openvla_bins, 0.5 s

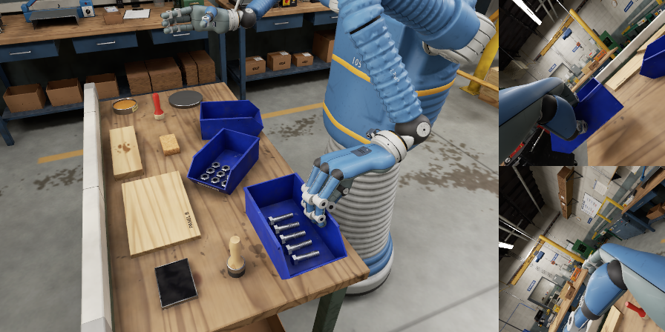R -258 -580 1319, -44 52 -73, -90 -27 34, 154, tips 26 -17 196, 37 167 198, 7 168 200, -22 169 194. L 178 118 853, -35 90 27, 86 19 47, 0, tips 27 -67 196, 37 -93 198, 7 -93 199, -22 -96 193. Camera 775, 0 -78 -62

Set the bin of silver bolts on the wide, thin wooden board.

128 128 128 128 128 128 255 128 128 128 128 128 128 128 128 128 128 128 128 59 78 107 129 130 130 0 128 128 128 128 128 128 128 128 128 128 128 128
